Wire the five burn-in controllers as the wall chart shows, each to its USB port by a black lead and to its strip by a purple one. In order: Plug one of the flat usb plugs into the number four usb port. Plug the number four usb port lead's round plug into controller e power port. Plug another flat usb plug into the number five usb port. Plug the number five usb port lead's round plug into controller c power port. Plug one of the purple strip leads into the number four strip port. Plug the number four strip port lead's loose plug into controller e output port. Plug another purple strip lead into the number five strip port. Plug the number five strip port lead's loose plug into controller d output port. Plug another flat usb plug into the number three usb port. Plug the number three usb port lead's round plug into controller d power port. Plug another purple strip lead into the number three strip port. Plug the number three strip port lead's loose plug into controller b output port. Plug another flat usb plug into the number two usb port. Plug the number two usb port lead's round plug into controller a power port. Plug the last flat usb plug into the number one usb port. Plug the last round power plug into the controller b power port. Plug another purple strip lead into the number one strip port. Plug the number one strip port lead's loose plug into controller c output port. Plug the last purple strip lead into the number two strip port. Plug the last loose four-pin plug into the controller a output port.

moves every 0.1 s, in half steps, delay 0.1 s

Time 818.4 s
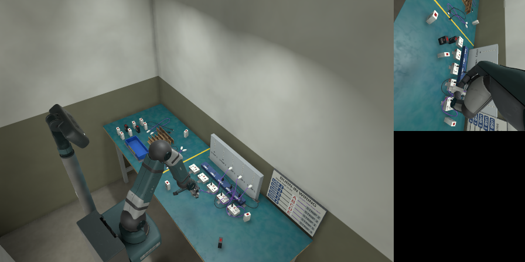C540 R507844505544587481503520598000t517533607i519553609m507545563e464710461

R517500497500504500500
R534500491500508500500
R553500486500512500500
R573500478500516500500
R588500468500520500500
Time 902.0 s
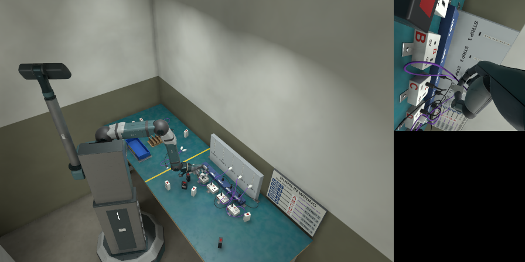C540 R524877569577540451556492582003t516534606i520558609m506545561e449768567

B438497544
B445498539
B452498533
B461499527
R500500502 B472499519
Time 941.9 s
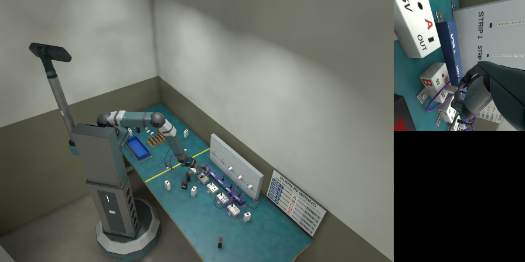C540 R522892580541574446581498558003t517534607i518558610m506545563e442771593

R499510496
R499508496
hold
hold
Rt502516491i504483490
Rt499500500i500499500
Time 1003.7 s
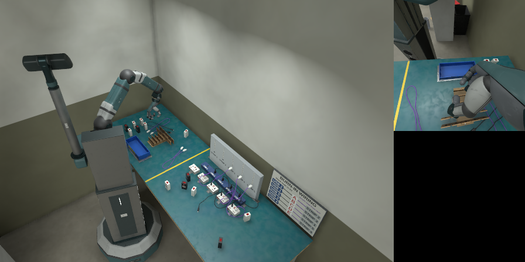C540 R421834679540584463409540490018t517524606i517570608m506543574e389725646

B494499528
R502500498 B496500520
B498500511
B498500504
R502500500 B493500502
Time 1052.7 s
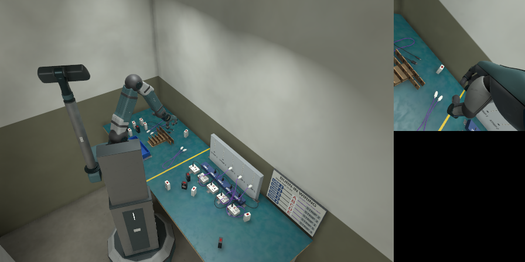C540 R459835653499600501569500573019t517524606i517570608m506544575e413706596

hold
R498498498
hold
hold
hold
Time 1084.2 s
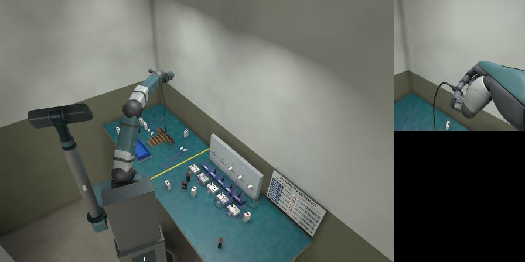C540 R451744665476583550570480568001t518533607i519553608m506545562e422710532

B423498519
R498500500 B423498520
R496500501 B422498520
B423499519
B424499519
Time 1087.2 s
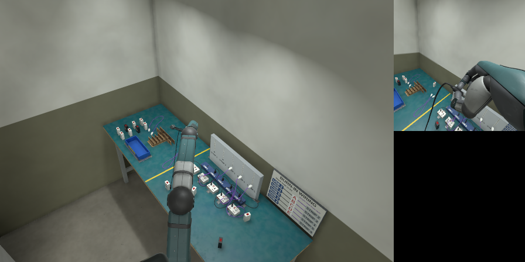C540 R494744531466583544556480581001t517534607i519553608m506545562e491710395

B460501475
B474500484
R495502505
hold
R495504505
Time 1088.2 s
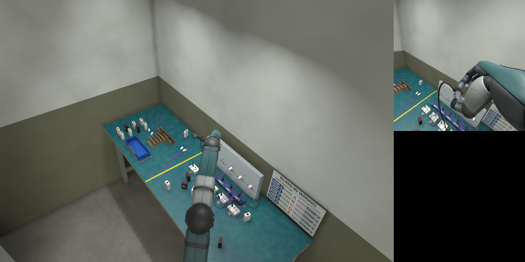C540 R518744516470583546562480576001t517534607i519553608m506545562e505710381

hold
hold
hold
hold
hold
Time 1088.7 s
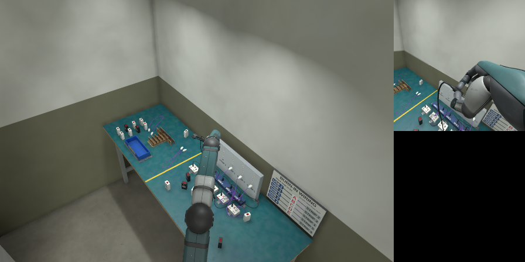C540 R518745516470583546561480576001t517534607i519553608m506545562e505710381

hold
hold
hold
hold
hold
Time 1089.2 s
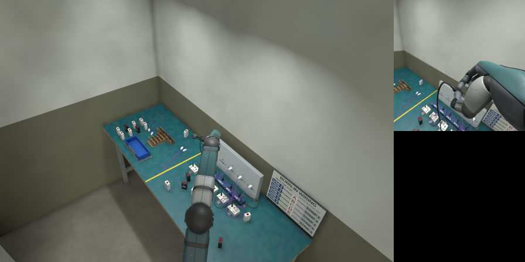C540 R518744516470583546561480576001t517534607i519553608m506545562e505710381

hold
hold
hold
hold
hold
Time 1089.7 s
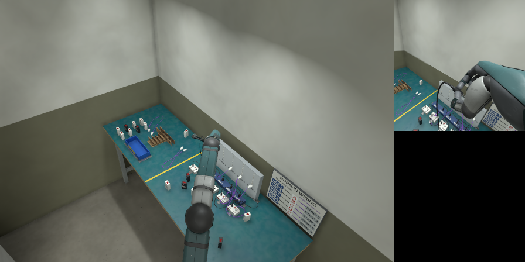C540 R518744516470583546561480576001t517534607i519553608m506545562e505710381

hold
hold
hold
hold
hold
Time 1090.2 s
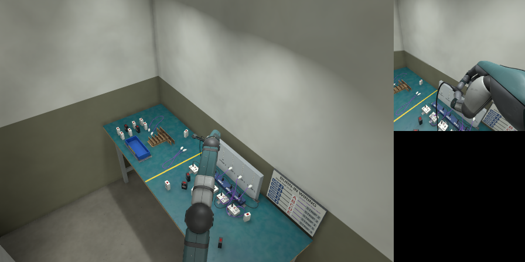C540 R518744516470583546561480576001t517534607i519553608m506545562e505710381

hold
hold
R500512502500498498500
R499526504499496494500
R501550506498492489500
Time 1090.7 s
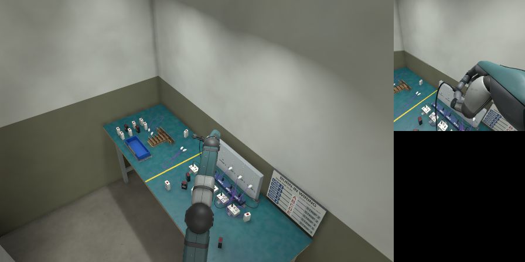C540 R518746516470584546561479577001t517534607i519553608m506545562e505710381

R501570508498490486500
R503592509498490486500
R503604507498490486500
R508608501498492488500
R511606492497496491500
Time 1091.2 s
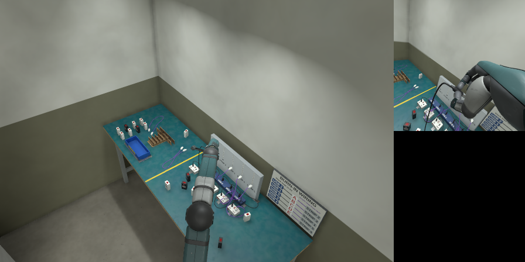C540 R518768518477588542551474582001t517534607i519553608m506545562e506714386

R521598481499500496500
R531588471498504498500
R545570459496506499500
R559554447494510499500
R571538437492512499500
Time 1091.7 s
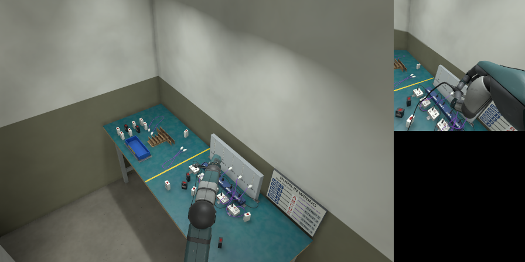C540 R527791511481590540552474581001t517534607i519553608m506545562e509714386

R577528430492512497500
R577524426490512496500t501506497i503487489
R576524421490512498500t501507496i504485488
R572524419490514498500t501509496i504484487
R571526416490514498500t501511495i504483486
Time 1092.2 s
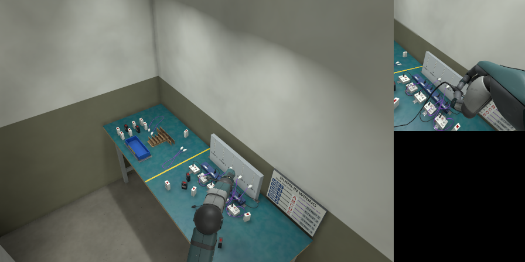C540 R546799491487592536560479577001t518534607i519553608m506545562e514709377

R569526414490514498500t501513494i505482484
R565526411490514500500t501514493i505481483
R559526410490514500500
R555528410488512500500
R553536413488512500500
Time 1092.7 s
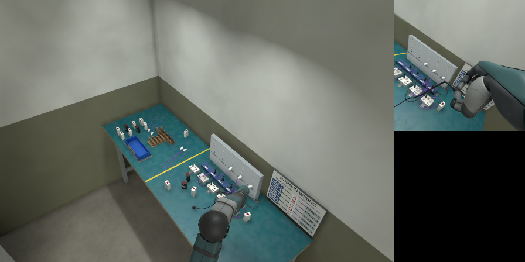C540 R562806468491595530569485570000t518534607i519553608m506545562e518705369

R552546419488510500500
R550562429488508500500
R547574437486506500500
R546582445486504500500
R543588450486504500500
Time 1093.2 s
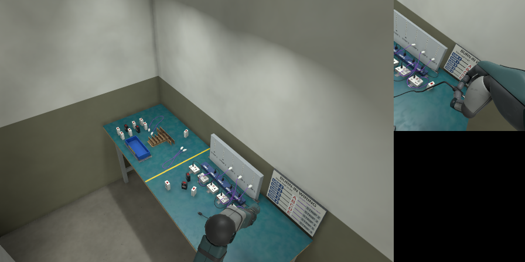C540 R574821449493598519575492566000t518534607i519553608m506545562e525708370

R535592459488502498500
R527596470490500498500
R517602483492498499500
R507606493t500511495i504482485
R502608498496496499500t501513493i505481483
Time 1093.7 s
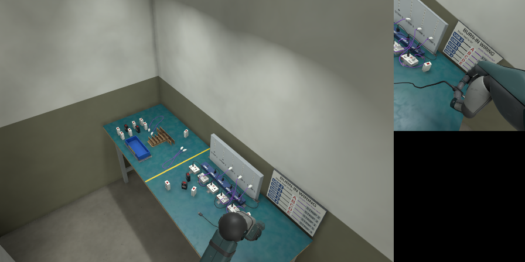C540 R580847441493599510575498566000t518534607i519553608m506545562e537722380

R500608502496496499500t501513494
R497610504496496499500
R497610506498496500500
R497604506498496498500
R497596504
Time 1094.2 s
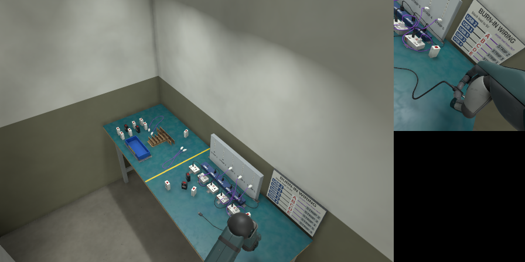C540 R580875442493600507572500569000t518534607i519553608m506545562e546743392

R498586502500498498500
R498578500
R498568500500500500500
R500558500
R500548500t500511495i504482485
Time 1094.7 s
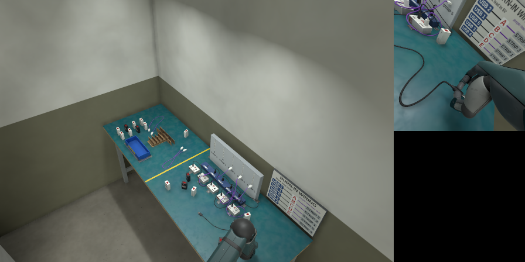C540 R580897443493600506571500570000t518534607i519553608m506545562e550761397

R500540500t499507498i503486488m500500499
R500530500t499503498i502489491
R500522500i502489491
R500514498t500504498
R500508500m500500501
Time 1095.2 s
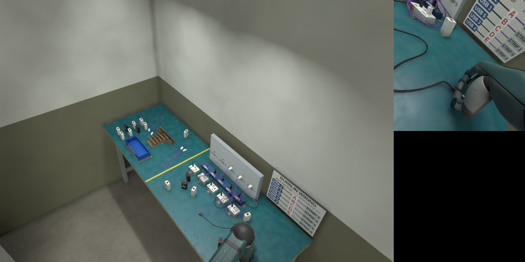C540 R580905443493600506571500570001t517533607i520553608m506545562e551768398

R500504500
hold
Rt500506498i502487490
Rt500508497i502486489
Rt500507497i502488491
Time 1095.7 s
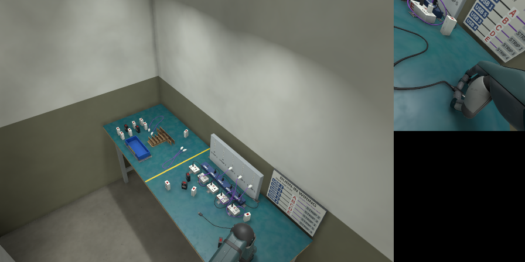C540 R580906443494600506571500570001t518533607i520553608m506545563e551769398

Rt500502499i501496497
Rt500499500i500501500
Rt500496500i500503500
Rt500494501i500505500
Rt499486500i498518499m500499505
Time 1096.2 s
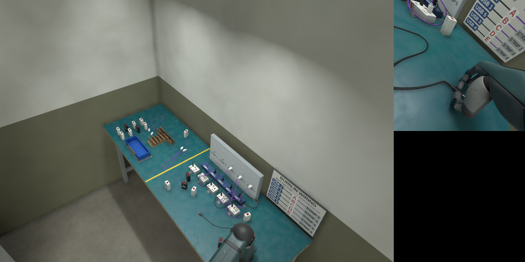C540 R580906443494600506571500570004t517531607i520555608m506545563e551769398

Rt499487500m500498507
Rt499488501i498510500m500498507
Rt499493499m500500506
Rt499496499i499499500m500500505
Rt499498499
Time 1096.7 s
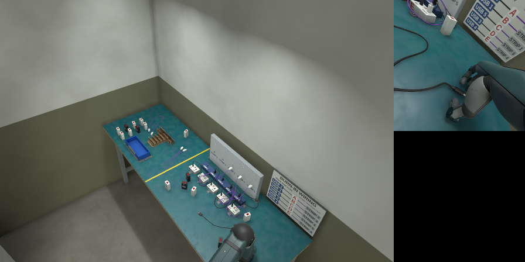C540 R580906443494600506571500570026t516516607i517571608m506544571e551769398

Rt501500499
hold
Rt502501498
hold
Rt500501499
Rt499504500
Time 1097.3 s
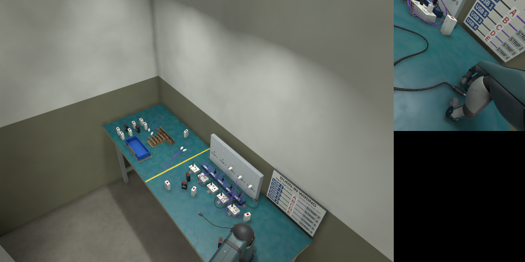C540 R580906443494600506571500570023t518519606i517570607m506543574e551769398

Rt500505500
Rt499504500
Rt500502500
hold
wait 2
R500494500
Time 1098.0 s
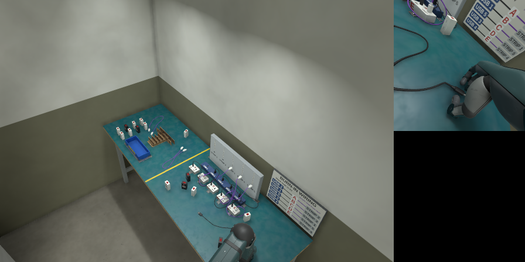C540 R580906443494600506571500570019t517523606i517570607m506543574e551769398

R500486500
R500478500
R500472500
R500470500
R500466500
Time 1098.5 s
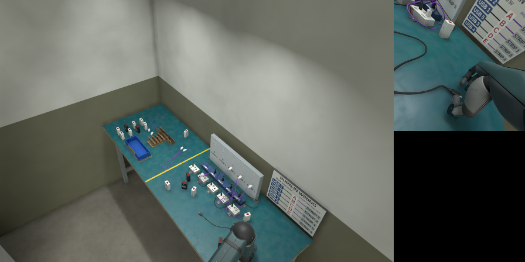C540 R580901442494600506571500570019t517523606i517570607m506543574e550765398

R500452500
R500432502
R500412500
R500400500
R500394500
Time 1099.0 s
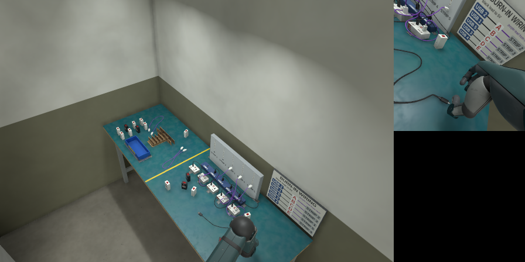C540 R580881443494600507572500570019t517523606i517570607m506543574e547746394

R498394502
R493400507
R488408514504500503500
R475424530508502503500
R460442544511502506500
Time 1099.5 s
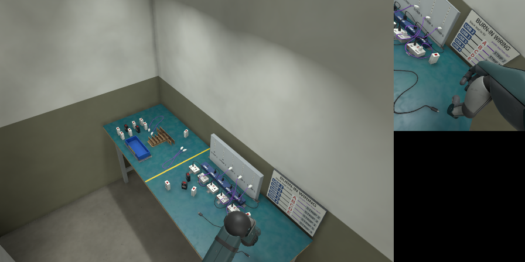C540 R577856446493599510572498569019t517523606i517570607m506543574e538727386

R444460558517504507500
R430472566521504510500
R424478568520504511500
R420478568520502513500
R416478565522502514500
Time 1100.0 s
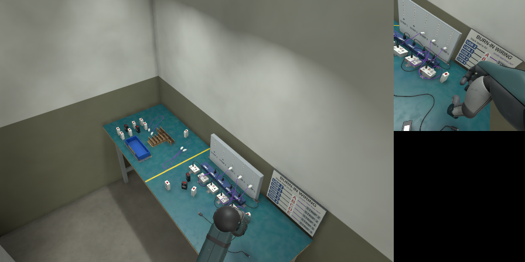C540 R560848463485595526574493566019t517523606i517570607m506543574e528724389

R413480561522502514500
R410482556520502515500
R408480554519500517500
R407480549519500517500
R405482547519500519500
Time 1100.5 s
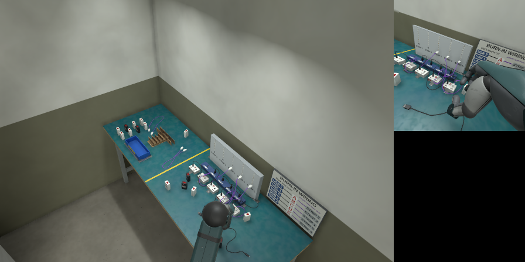C540 R537842478473586543576492564019t517523606i517570607m506543574e518724394

R404482543517498519500
R402480541517498519500
R401482536517498521500
R401482532515498521500
R411484526513496520500
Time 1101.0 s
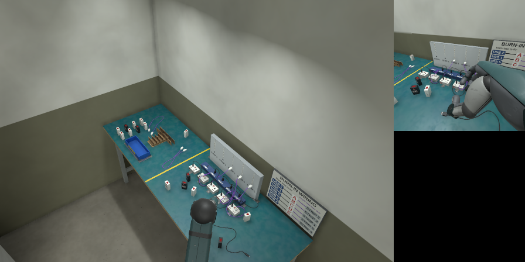C540 R512837489458573554576496564019t517523606i517570607m506543574e507725397

R422488519511498518500
R443492513508498513500
R462494508505498507500
R481496505
hold
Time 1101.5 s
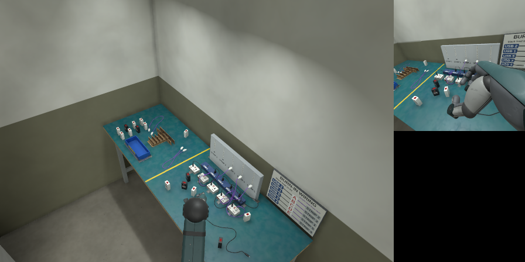C540 R498835492450565558575500566019t517523606i517570607m506543574e502726399

R498500500500500502500
hold
R500500500500500500500
B500500499
B500500492
B500500479
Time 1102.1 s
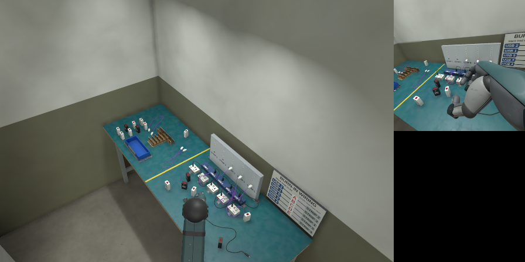C540 R499835492450564558576500565019t517523606i517570607m506543574e502726399

R502500500 B500500464
B500500450
R502500500 B500500439
R502500498 B500500431
B500500426
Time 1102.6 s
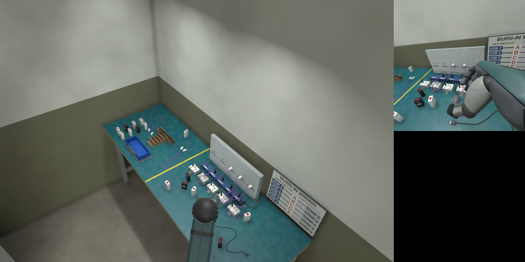C540 R527835491460564565585500552019t517523606i517570607m506543574e517726398

B499500426
B499500427
B499500433
B500500441
B500500453
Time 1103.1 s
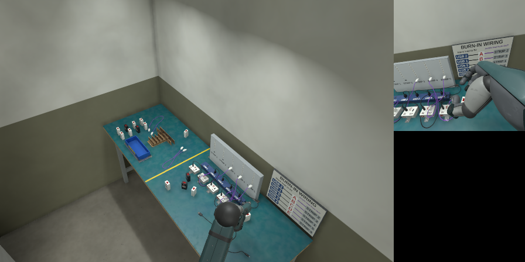C540 R571835479478564573596500528019t517523606i517570607m506543574e536726392

B500500467
R498498500 B499500482
R498498500
R498500502
hold
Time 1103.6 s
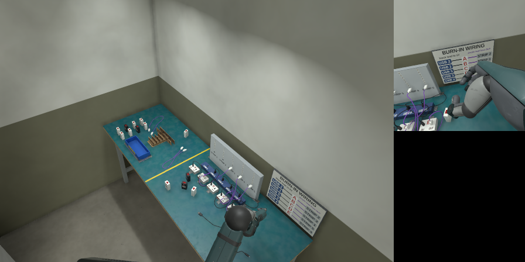C540 R584834473485564575598500520019t517523606i517570607m506543574e541726390

hold
hold
hold
R491506507500498500500
R481512515500496500500
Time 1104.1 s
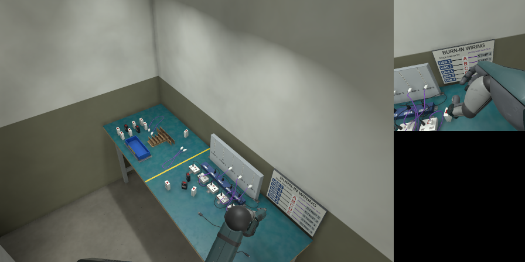C540 R583835474484564575598500521019t517523606i517570607m506543574e541727391

R466524525500492500500
R450534534500488500500
R434544544500486500500
R423548550500484500500
R415552549500482500500
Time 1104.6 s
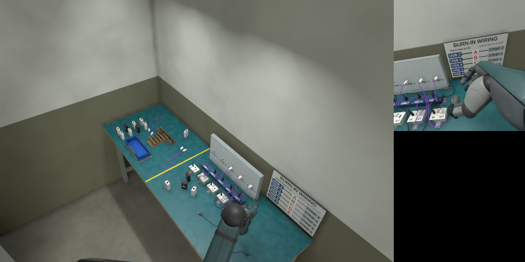C540 R569844483476565573595500531019t517523606i517570607m506543574e537734399

R413552546500482500500
R412550542502484500500
R412550540502484500500
R409552538500482500500
R409550536500482500500
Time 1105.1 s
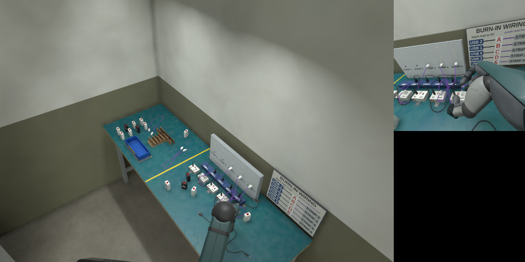C540 R546858494465564568589500546019t517523606i517570607m506543574e529746409

R407550533500484500500
R408550529500484500500
R411552526500484500500
R416554520500486500500
R431560515500488500500
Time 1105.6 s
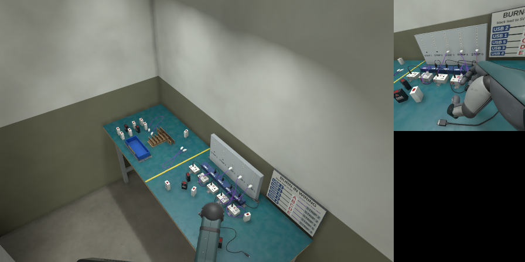C540 R522872502456565562581500558019t517523606i517570607m506543574e518760416

R450566510500492500500
R471572505
R488574502502498500500
R496570499
R500562498500500500500
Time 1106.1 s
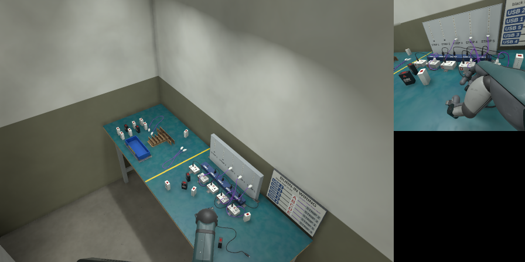C540 R515889503453564560579500562019t517523606i517570607m506543574e515774419

R502544500
R502528500
R502512498
hold
hold
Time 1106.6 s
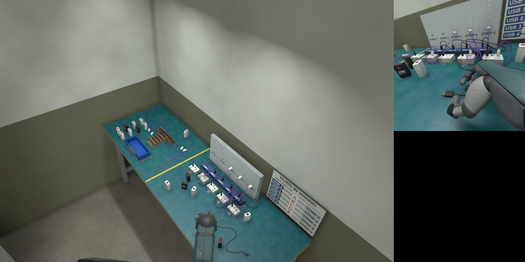C540 R515897503453564560579500562019t517523606i517570607m506543574e515784419

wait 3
R499502508
R495508515
R492514525500498500500
R491518531
R491518531500498500500
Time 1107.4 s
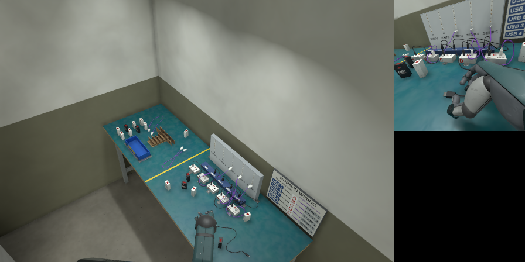C540 R514899507452564560578500562019t517523606i517570607m506543574e514789419

R492520525500498500500
R495522517
R499522508
R502518502
R502512500
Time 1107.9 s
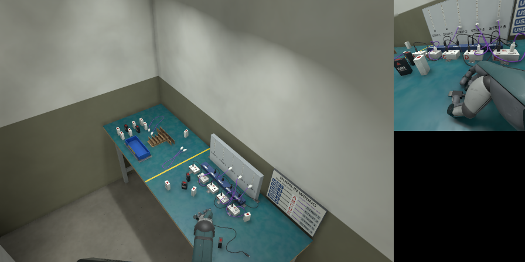C540 R512905512451564559577500563019t517523606i517570607m506543574e513797418

hold
hold
Rt500504500i500496500
Ri500495500
hold
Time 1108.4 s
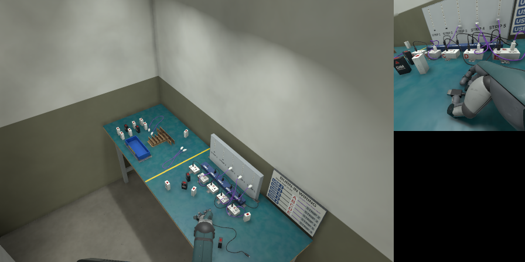C540 R512905512452564559577500563016t517525606i517568607m506543573e513798417

Rt500503500i500495500
Ri500495500
Rt500502500
Rt500503500i500495500
Rt500504500i500495500
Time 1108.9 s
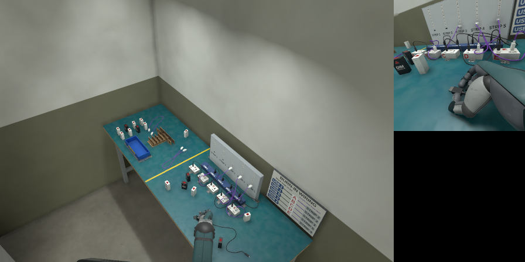C540 R512905512452564559577500563009t517529606i518562608m506543573e513798417

Rt500504500i500495500
Rt500500499i500499499
Rt501503499i501496498m500501500
Rt500506498i501494497m500500497
hold
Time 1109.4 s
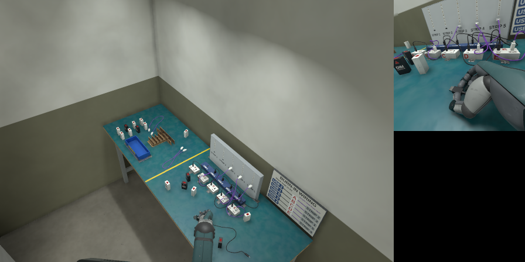C540 R513905512452564559577500563005t518531606i518559608m506543573e513798417

Rt500506497i501493497m500500497
Rm500500497
Rm500500497
Rm500500497
R498504500
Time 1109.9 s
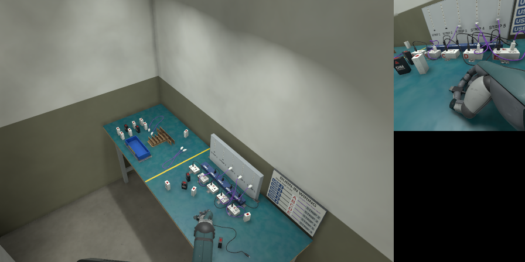C540 R513905512452564559578500563004t518532607i518559608m506544569e513798417

Rt500506497m500500497
hold
Rm500500497
R498500500
R498498500m500500497
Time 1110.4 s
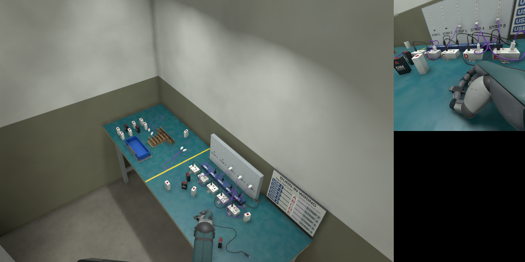C540 R512905512452564560578500563004t518532607i518559608m506544565e513798417

R498496500
Rt500504498i501494497m500501498
Rt500502499i501495498m500501500
R500500500m500500502
Rm500499503
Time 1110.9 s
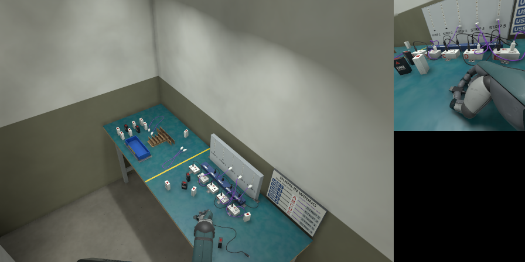C540 R512905512452564559577500563005t518532607i518559609m506545563e513797418

Rm500499503
hold
R502500500
hold
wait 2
R500492500t500503498i501494497m500500501
